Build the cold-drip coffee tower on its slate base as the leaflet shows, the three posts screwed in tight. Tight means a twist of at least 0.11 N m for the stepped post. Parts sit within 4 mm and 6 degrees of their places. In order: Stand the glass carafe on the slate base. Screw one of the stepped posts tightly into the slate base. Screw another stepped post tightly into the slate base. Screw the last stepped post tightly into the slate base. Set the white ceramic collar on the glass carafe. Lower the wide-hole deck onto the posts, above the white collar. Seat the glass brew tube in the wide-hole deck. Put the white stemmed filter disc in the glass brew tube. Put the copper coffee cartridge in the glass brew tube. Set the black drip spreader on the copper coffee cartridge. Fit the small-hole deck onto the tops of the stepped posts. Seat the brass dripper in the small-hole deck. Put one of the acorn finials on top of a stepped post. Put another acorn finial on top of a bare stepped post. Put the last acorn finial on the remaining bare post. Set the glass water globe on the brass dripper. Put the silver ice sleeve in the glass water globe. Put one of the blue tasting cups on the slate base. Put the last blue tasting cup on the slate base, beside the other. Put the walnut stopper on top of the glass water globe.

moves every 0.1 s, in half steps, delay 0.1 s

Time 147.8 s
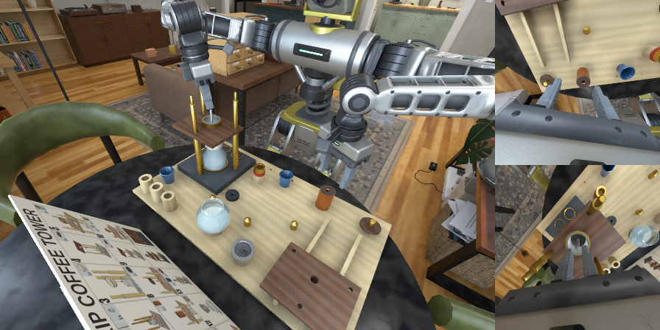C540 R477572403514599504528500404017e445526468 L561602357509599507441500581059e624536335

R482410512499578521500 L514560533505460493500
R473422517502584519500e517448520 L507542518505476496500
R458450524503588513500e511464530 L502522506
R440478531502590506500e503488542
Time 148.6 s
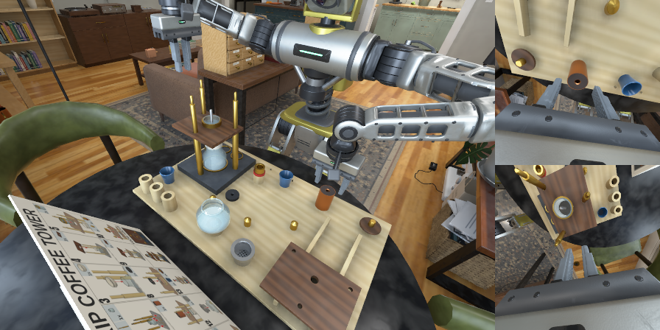C540 R454556417501600499418500442017e447522488 L564614363511598514422500562059e624541335

R421494578501572502500 L500500500
R432486572501562502500
R449484555503544500500
R467486535503526500500e507500521
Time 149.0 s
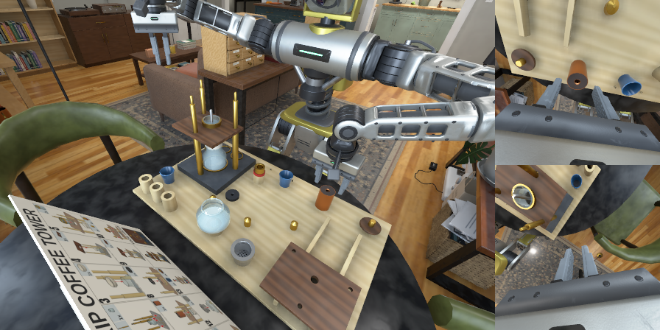C540 R438554432501600499401500490017e448526500 L564614363511598514422500562059e624541335

R484492518
R495498507501502502500
R500500500
hold
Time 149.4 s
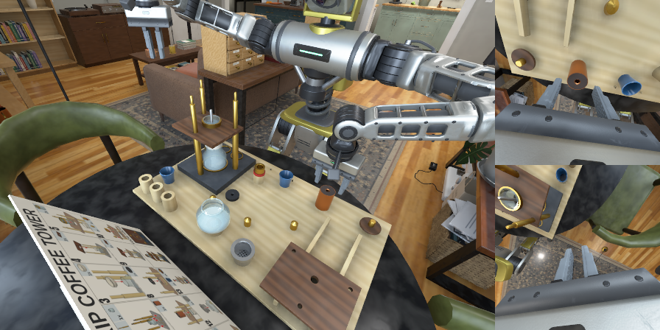C540 R435553436500600500400500497017e449526501 L564614363511598514422500562059e624541335

hold
hold
L501516502
L501530502
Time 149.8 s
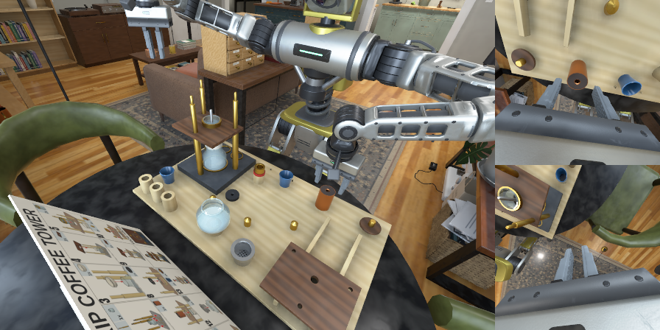C540 R435553436500600500400500497017e449526501 L564614363511598514422500562059e624541335

L503534503500498500500
L503528503e496502498
L501516502e496500498
hold
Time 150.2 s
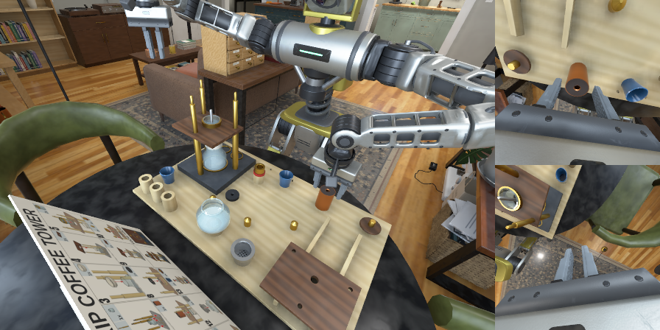C540 R435553436500600500400500497017e449526501 L564621364511598514421500562059e622543334

hold
hold
L500500500500500500478
hold
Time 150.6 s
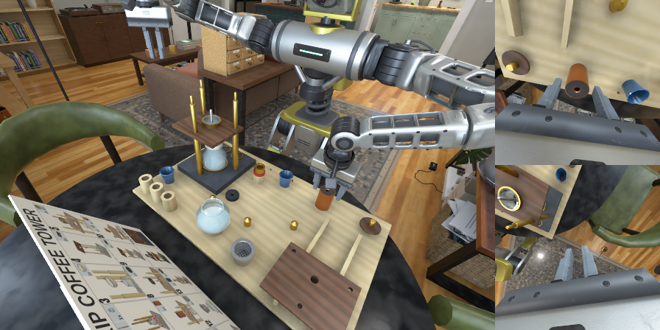C540 R435553436500600500400500497017e449526501 L564621363511598514421500562047e622543334

hold
hold
L500490500
L500470500498500501492
L485446507498498501500
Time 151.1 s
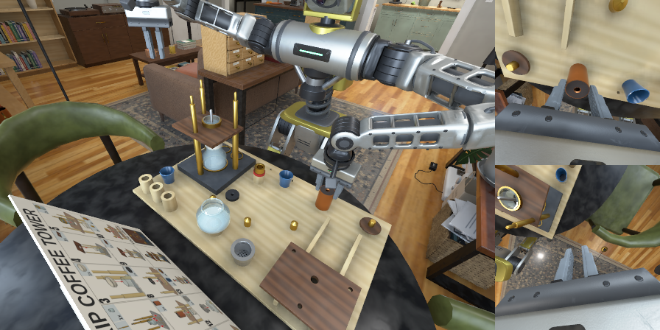C540 R435553436500600500400500497017e449526501 L564620363511598514421500562042e623542335

L460426515500496500500
L434418523502492499500
L415418529500490500500e411454490
L402422532500488500500e398450496
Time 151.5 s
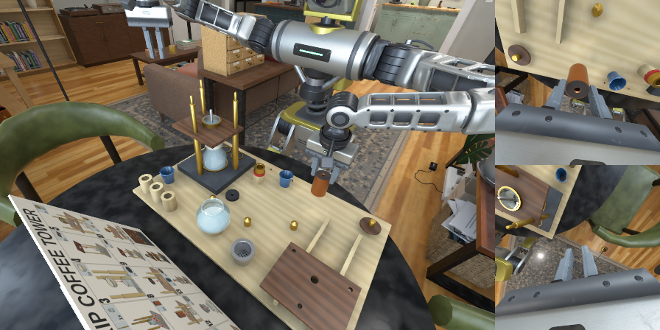C540 R435553436500600500400500497017e449526501 L554604367510599514419500558042e611534333

L395426532500486500500
L392430529500484500500
L391430522500484500500
L390428518501484502500
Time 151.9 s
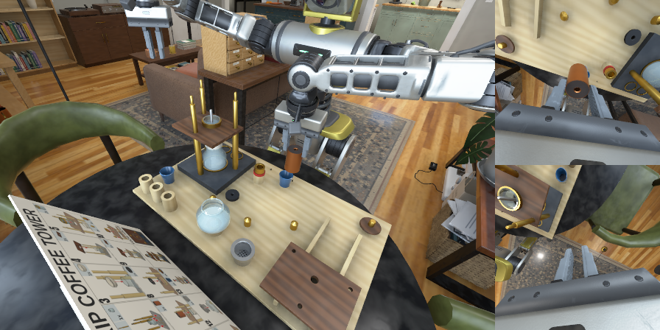C540 R435553436500600500400500497017e449526501 L531588373509599514413501549042e589525335

L392428516501484502500
L392428516498484501500
L392428519498486501500
L392430526498486501500
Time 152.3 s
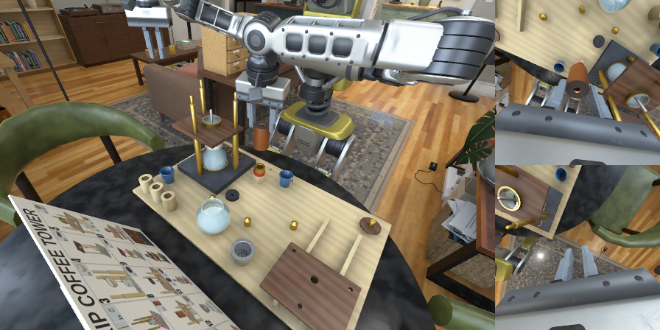C540 R435553436500600500400500497017e449526501 L508572377507599515408501539042e569519344

L397434538501488502500
L407444553501490502500
L422460569498494501500
L439478576
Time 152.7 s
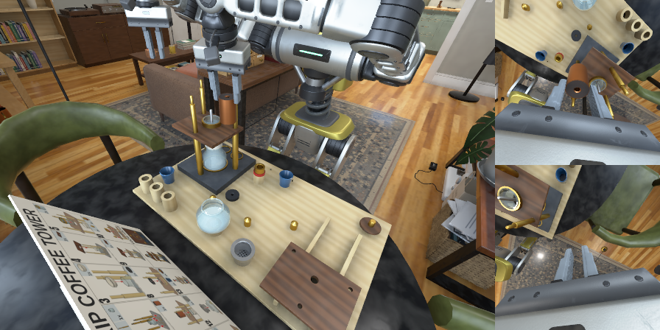C540 R435553436500600500400500497017e449526501 L487559387506598517405501531042e551514361

L454496579
L470512564501502502500
L483524540
L493524516
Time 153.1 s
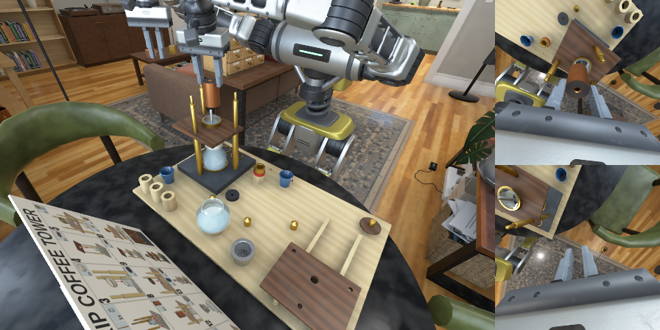C540 R435553436500600500400500497017e449526501 L478559402506599516405500532042e543516371

L499514506
hold
L500498500
hold
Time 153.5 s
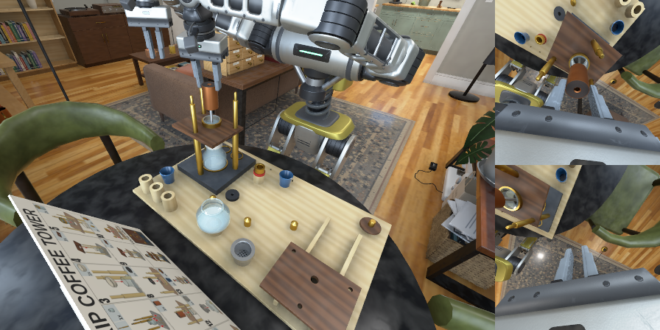C540 R435553436500600500400500497017e449526501 L478562403505599516405500532042e543516371

L500500500
L499502498
L499506498
L499510498
L500516500
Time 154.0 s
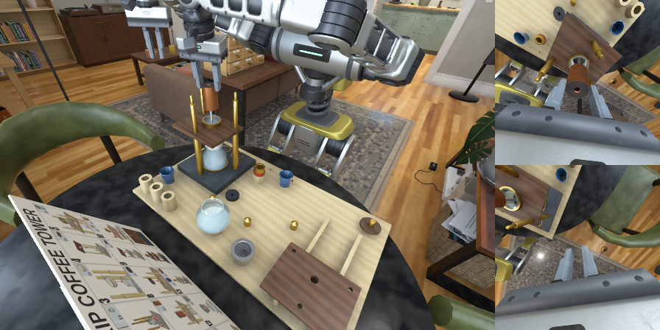C540 R435553436500600500400500497017e449526501 L478563403505599516405500532042e542517371

L500518500
L500524500
L500530500
L500530500
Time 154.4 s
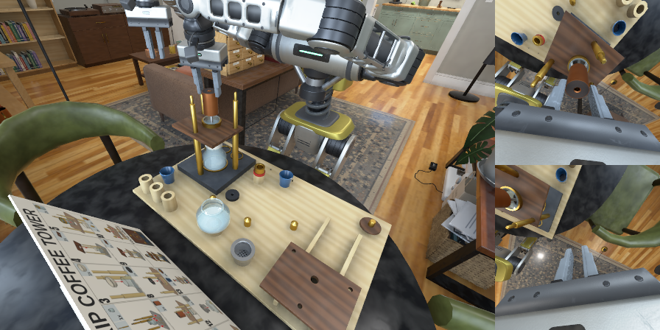C540 R435553436500600500400500497017e449526501 L478568403505599516405500532042e542519370

L500522500
L500516500
L500514500
L500510500
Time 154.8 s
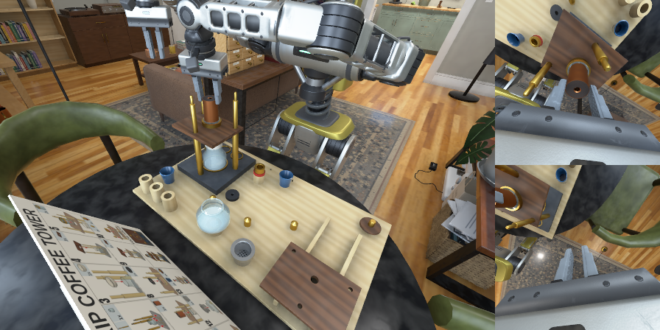C540 R435553436500600500400500497017e449526501 L478573403505599516405500532042e542521369

hold
L500502500
hold
L500500500
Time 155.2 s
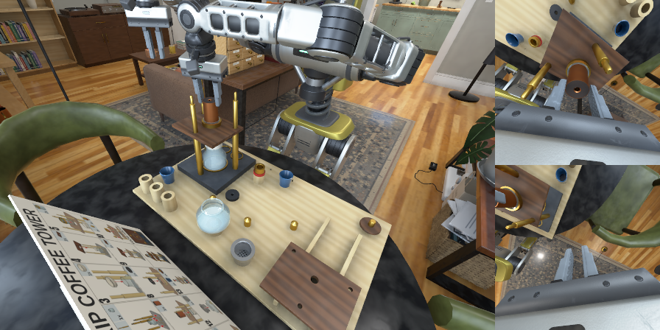C540 R435553436500600500400500497017e449526501 L478573403505599516405500532042e542521369

L500502500
L500510500501500502500
L500522500
L500530500
L500534500
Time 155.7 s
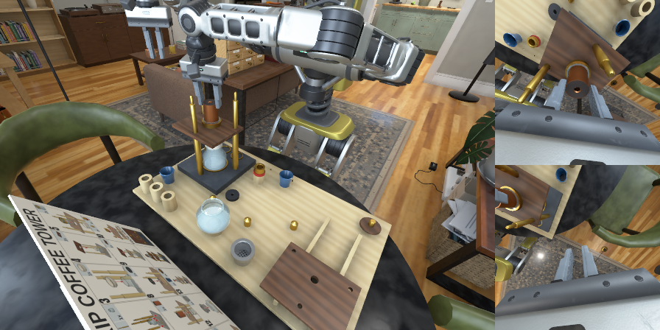C540 R435553436500600500400500497017e449526501 L478577403505598517405499532042e542523368

L500536500
L500532500
L500524500
L500514500
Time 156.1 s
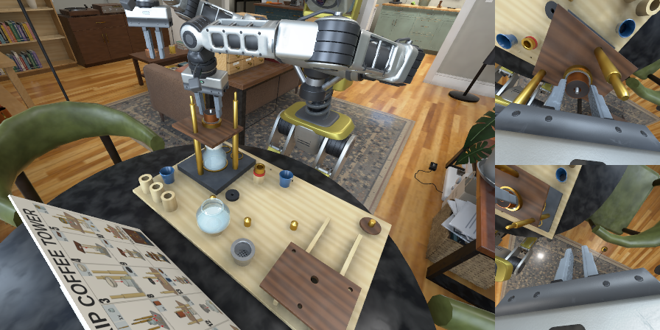C540 R435553436500600500400500497017e449526501 L478584403505598517405499532042e542526367

hold
hold
L500502500500500500514
L500502500500500500512
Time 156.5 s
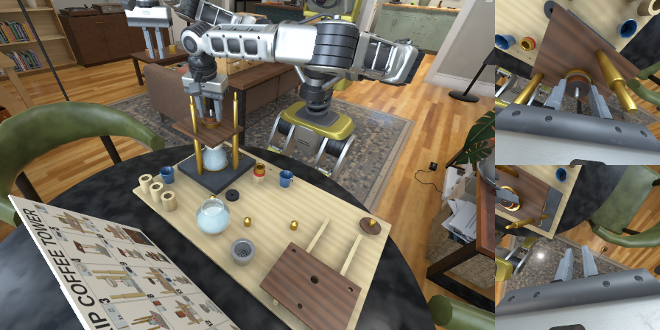C540 R435553436500600500400500497017e449526501 L478585403505598517405499532042e542527367

hold
hold
L500496500
L499478498
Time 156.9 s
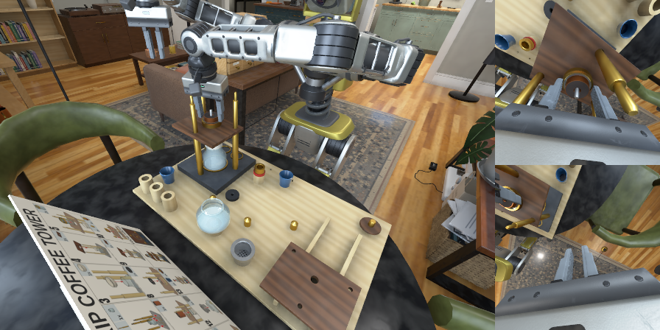C540 R435553436500600500400500497017e449526501 L478585403505598517405499532054e542527367

L501460494
L507452484497504503500
L517454468494508505500
L530466452491512505500
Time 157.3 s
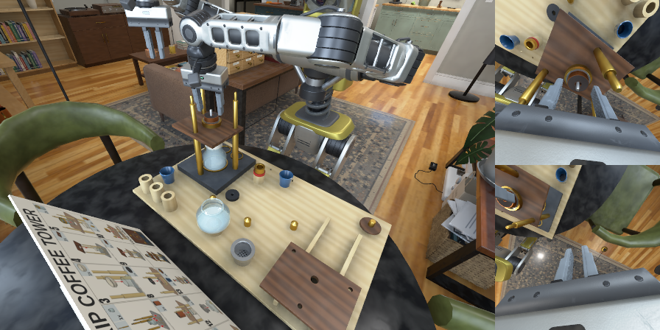C540 R435553436500600500400500497017e449526501 L479577401504599515406498534054e544522365

L542482437488514505500
L555502421488516505500
L566518410488512505505e572488436
L572542407494496502500
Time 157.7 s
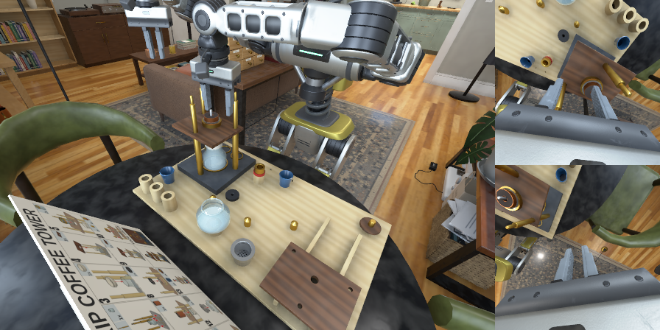C540 R435553436500600500400500497017e449526501 L488574386501600507410498543056e557518353

L571564413504478499500
L554590437522448498500
L532608463533420499500
L507624489534406498500
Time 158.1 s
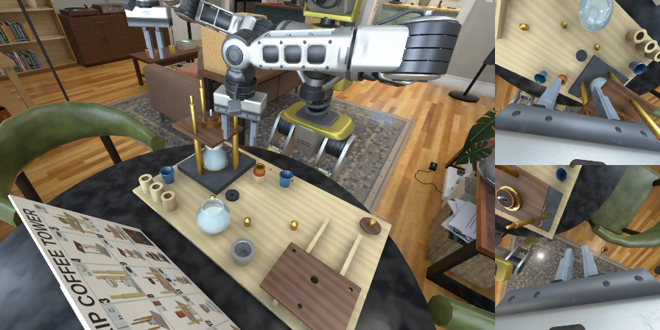C540 R435553436500600500400500497017e449526501 L501590370498599515402495518059e572528340

L486630501526404497500
L471626503508422494500
L467612501491446489500
L473584502484470490500
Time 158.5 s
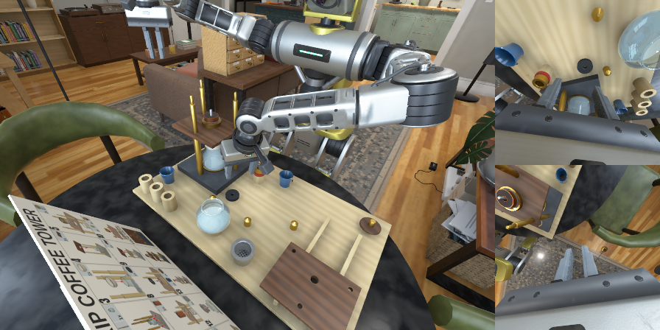C540 R435553436500600500400500497017e449526501 L498617370488596524410500457059e568541340

L483556501486486493500
L492526499492494496500
hold
L499500498
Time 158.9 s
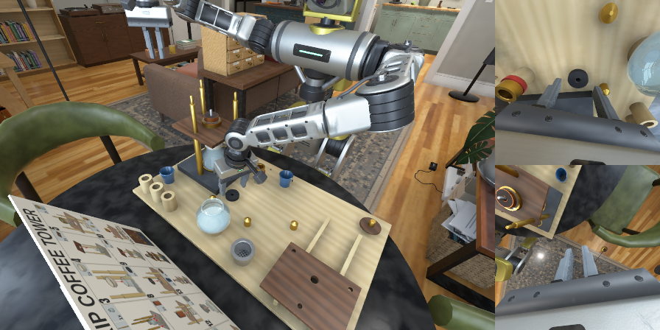C540 R435553436500600500400500497017e449526501 L495627370491598515415500447059e563543343

hold
L500502500
L500514503
L500528503501502502500
L498534501
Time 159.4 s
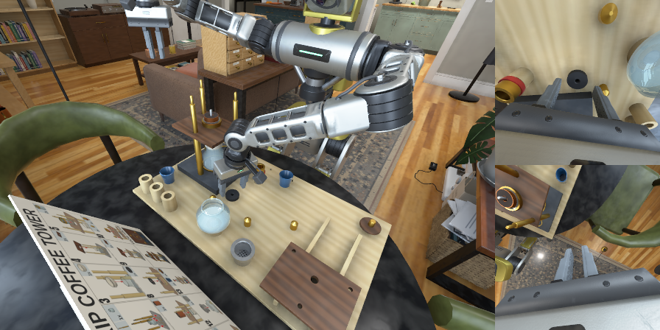C540 R435553436500600500400500497017e449526501 L495629370491599515415500448059e562545343

L498530501
hold
L500506500
hold
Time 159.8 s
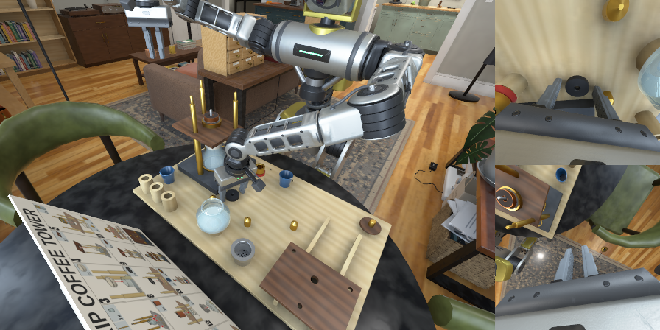C540 R435553436500600500400500497017e449526501 L495634370491598515414500448059e562548344

hold
L500498500500500500478
hold
L500500500
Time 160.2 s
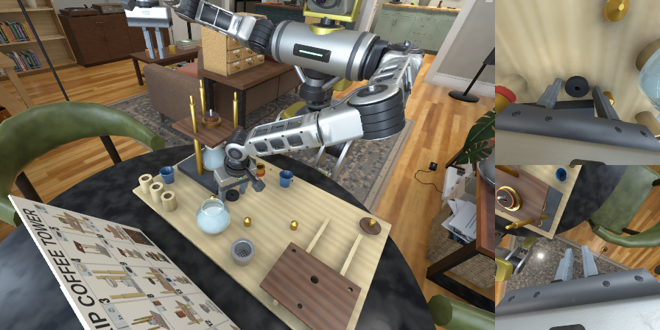C540 R435553436500600500400500497017e449526501 L495634370491598515414500448043e562548344

hold
L500498500
L502482499500500500493
L504460499499500498504e505466493
L512434493499504498500
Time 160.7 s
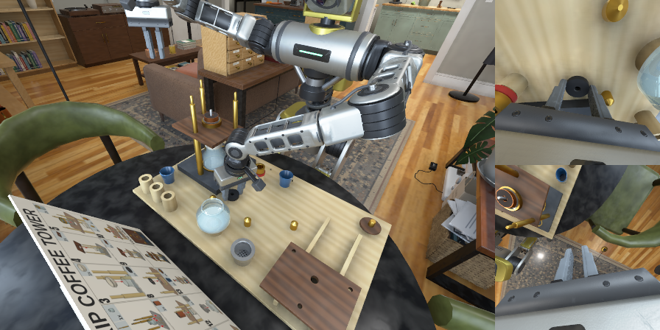C540 R435553436500600500400500497017e449526501 L495632370491598515414500448041e562545343

L521416488500510500500
L527394488500518500500
L526378491500528500500
L517368502502542499500
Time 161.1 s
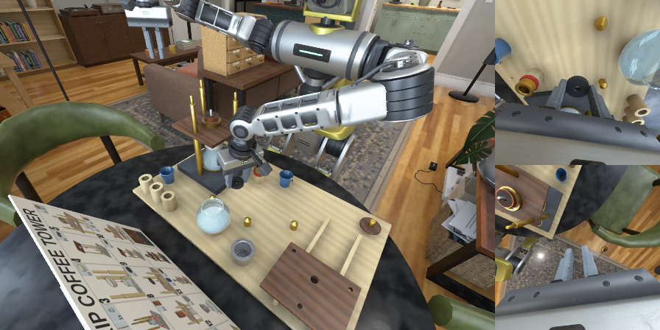C540 R435553436500600500400500497017e449526501 L500612368492599515410499457041e570532340

L503368513502554499500
L481378534499566498500
L461392553499572498500
L443414573500566500500
